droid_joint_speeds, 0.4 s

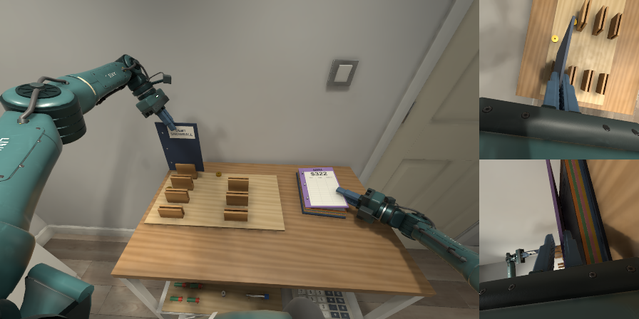R joints 56 28 -81 30 2 58 -37, 655 -191 840, 51 85 -13, 3 -17 -98, 15. L joints 102 41 -112 26 -47 92 -92, 601 427 1043, 12 -44 -89, -97 -24 -2, 4. Torso joints 395. Base. Head 17 37. Camera 112 26 1337, 76 24 -60, 30 -96 0

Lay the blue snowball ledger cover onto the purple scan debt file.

[-0.07, 0.24, 0.03, 0.23, 0.00, 0.02, -0.02, 0.86, 0.15, -0.15, 0.02, -0.29, -0.04, 0.27, -0.01, 1.00, 0.000, 0.000, 0.000, 0.000, 0.00, 0.00]
